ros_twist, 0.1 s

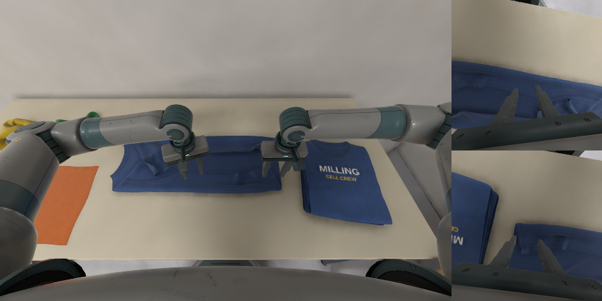R 452 -175 881, 0 -1 -100, -1 100 -1, 57. L 444 117 896, 0 0 -100, -31 95 0, 46. Base. Head 0 55. Camera 128 0 1491, 57 0 -82, 0 -100 0

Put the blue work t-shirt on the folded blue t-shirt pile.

right_twist: {linear: {x: -0.002, y: -0.001, z: -0.003}, angular: {x: 0.00, y: 0.00, z: 0.00}}
right_gripper: {position: 0.057}
left_twist: {linear: {x: 0.098, y: -0.047, z: 0.010}, angular: {x: 0.00, y: 0.00, z: -0.10}}
left_gripper: {position: 0.049}
cmd_vel: {linear: {x: 0.000, y: 0.000}, angular: {z: 0.00}}
head: {pan: 0.00, tilt: 0.00}
